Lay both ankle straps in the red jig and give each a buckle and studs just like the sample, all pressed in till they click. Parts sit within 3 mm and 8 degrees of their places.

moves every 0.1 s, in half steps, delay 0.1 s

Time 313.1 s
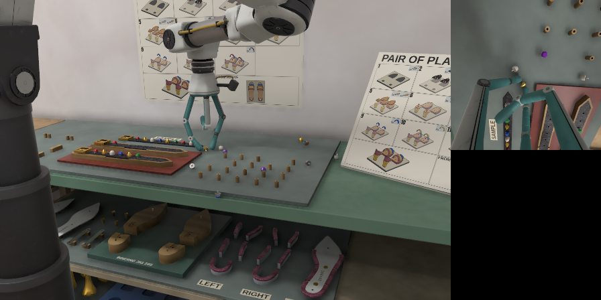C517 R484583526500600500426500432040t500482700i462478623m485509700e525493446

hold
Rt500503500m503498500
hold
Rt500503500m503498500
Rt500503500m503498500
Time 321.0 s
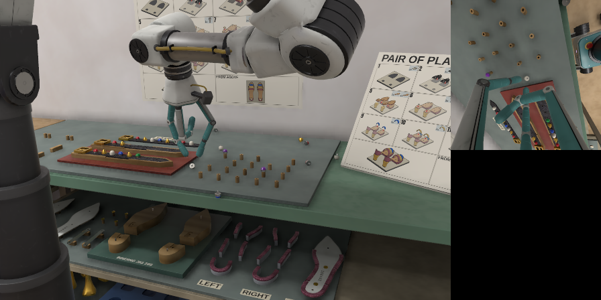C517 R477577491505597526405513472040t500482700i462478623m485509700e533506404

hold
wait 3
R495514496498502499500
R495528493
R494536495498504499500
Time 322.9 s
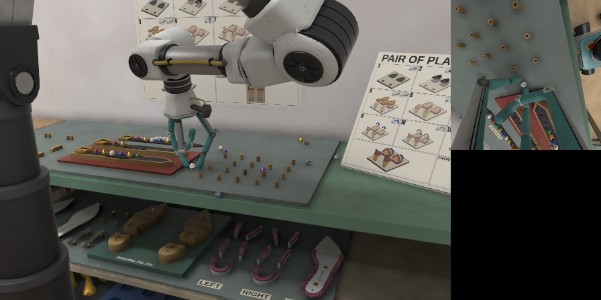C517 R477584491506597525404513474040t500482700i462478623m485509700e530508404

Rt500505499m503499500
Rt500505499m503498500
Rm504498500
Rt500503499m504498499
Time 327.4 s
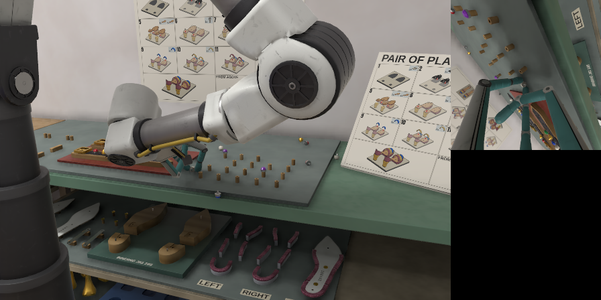C517 R477586486526567569407537500037t500485699i462478623m486508700e523514380

Rm500501501
R497498501m501500501
Rm502499501
Rm502499500
hold
Rm500500499
Rm499501499
hold
R498496499m499501500
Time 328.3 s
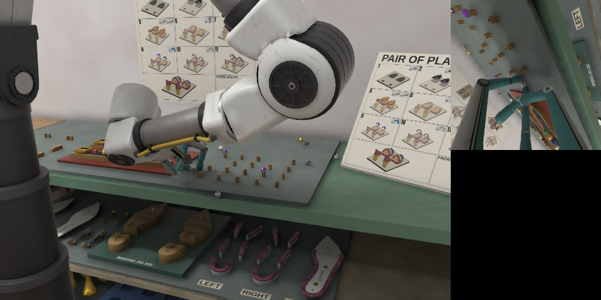C517 R477586486526567569407537499039t500482700i462478623m486508700e523514380

R498486499
R497472501496500500500
R501462507479498503500
R502458514458496509500m500500499
R505460522436492513500t500501499e521490572
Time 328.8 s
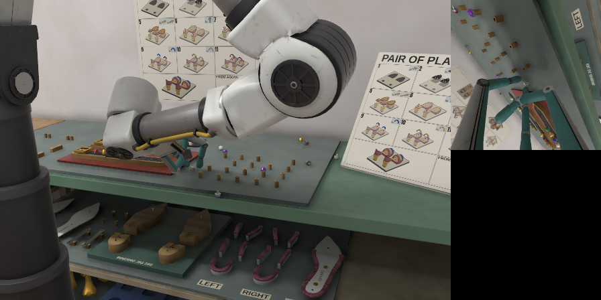C517 R477583486526569567407537498040t500482700i462478623m485508700e524514381

R503466526422490520500t500501500
R502470528412486522500m499501500
R499474529407484526500
R500478531406482528500
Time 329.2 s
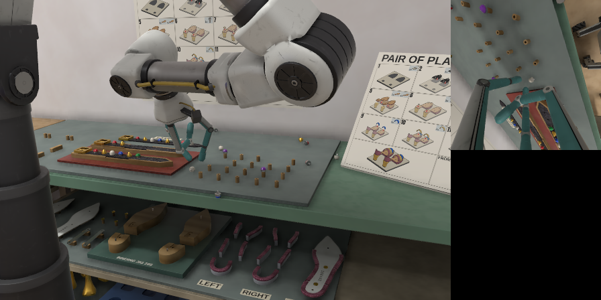C517 R478579489517591538405525483039t500482700i462478623m485508699e527513395

R501484530407484531500
R500492527414484530500e483468650
R497496521431488527500e485464622
R497496512e494470577
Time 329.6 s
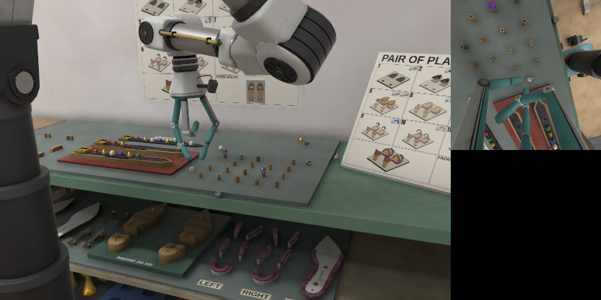C517 R478578490502599489405499468040t500483700i462478623m485509700e525509421

R496496503480498510500
hold
hold
hold
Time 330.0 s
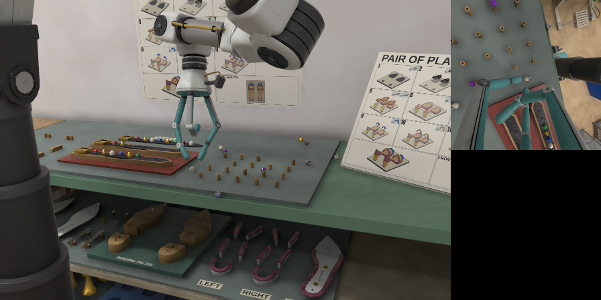C517 R478578491495596471407485466040t500483700i462478623m485509700e524505431

hold
hold
hold
R496510494476510504500e498480537
R496522489455520509500e492464567
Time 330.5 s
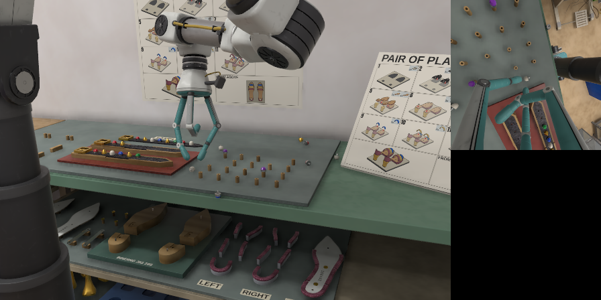C517 R478578491495595471407485466040t500483700i462478623m485509700e524505431

R496526489455520509500e494460568
R496524489e500470542
R496518489e505480518
R497512488e508486506
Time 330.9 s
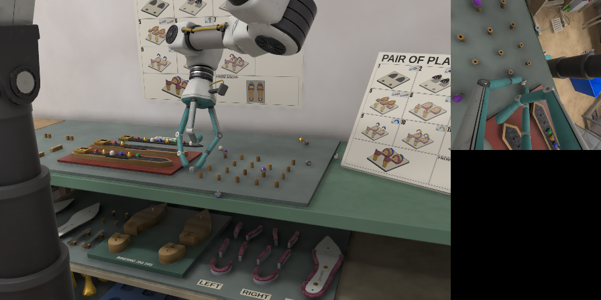C517 R477582488488587452405475479040t500483700i462478623m485509700e523500440

Re505492503
hold
hold
R496500498t500503500m502499500
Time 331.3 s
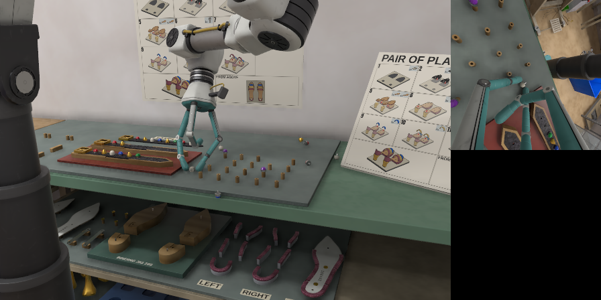C517 R477583487488587452405475480039t500483700i462478623m485509700e524499441

Rt500502501
hold
Rt500502500m502498500
Rt500503500m503498500
Rt500504499
Rt500504499m503498500
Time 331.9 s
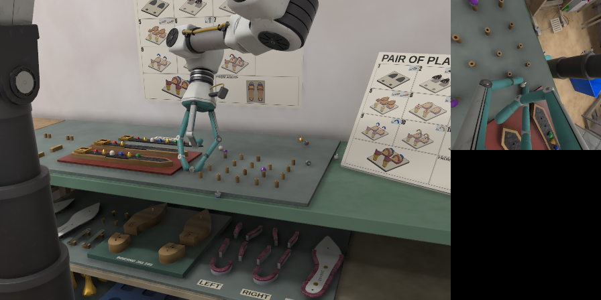C517 R477583487488587452405475480035t500486700i462478623m488507700e524499441

Rt500505499m503498500
hold
Rt500504499m503497500
Rm504495498
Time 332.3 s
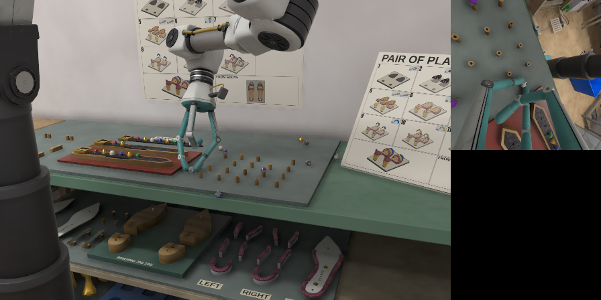C517 R477583487487587452405475480033t500489700i462478623m489508700e524499441

Rm503494498
Rt500501499
Rm503494498
R498494499
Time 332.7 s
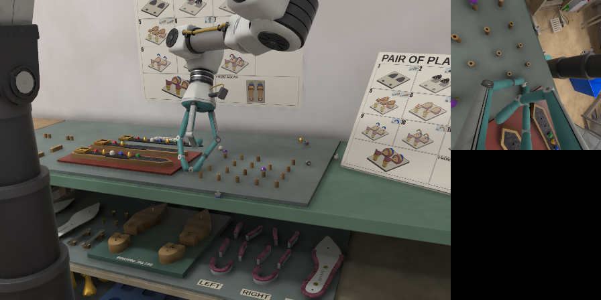C517 R477583487487587452405475480032t500489700i462478623m489507700e524499441

R498486499
R495474502
R491462505504500502500
R477452515518490513500
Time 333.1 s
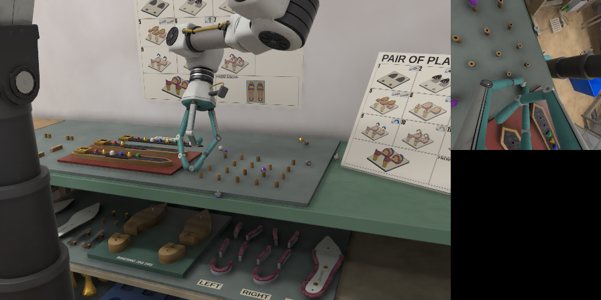C517 R477582487487587452405475480033t500488700i462478623m489506700e524498441

R461446530543478530500
R443450544567464546500
R432460554584454552500
R423474558594450550500
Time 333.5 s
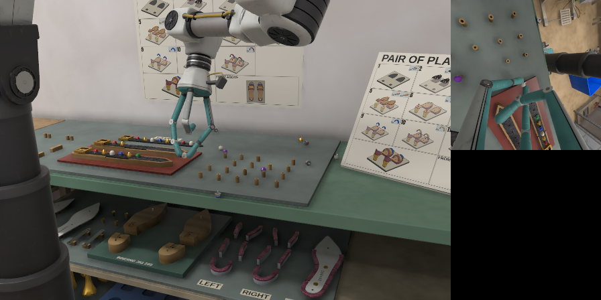C517 R471575492480592467412468466033t500488700i462478623m489506700e529497435

R418484563600450546500
R418494564605450540500
R417502566609452533500
R417510566612456526500
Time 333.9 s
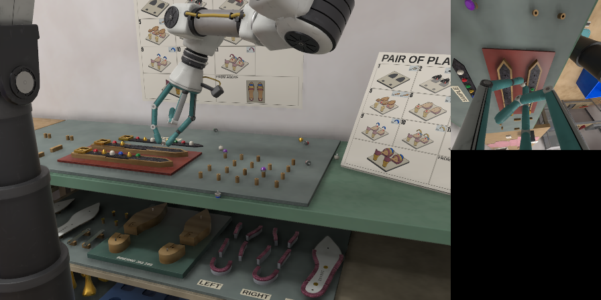C517 R458572505458590507435475428033t500488700i462478623m489506700e534499420

R414518567613462519500
R418528564608468515500
R421538562600474509500
R435542551580482505500
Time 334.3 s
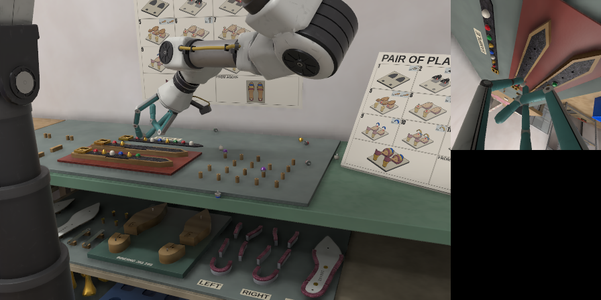C517 R443572518441568543455517412033t500488700i462478623m489506700e530507408

R453542537
R472534522524498501500
R484522510
hold
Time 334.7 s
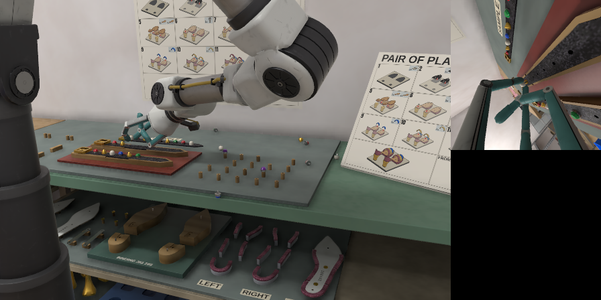C517 R434577526435548558461545420033t500488700i462478623m489506700e524514407

R496502498502500501500
hold
hold
hold
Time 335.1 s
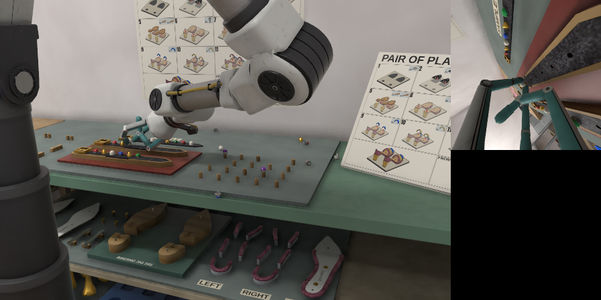C517 R434579526435547559461546420033t500488700i462478623m489506700e523515407

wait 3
R496500498
R495502497
hold
R495502497
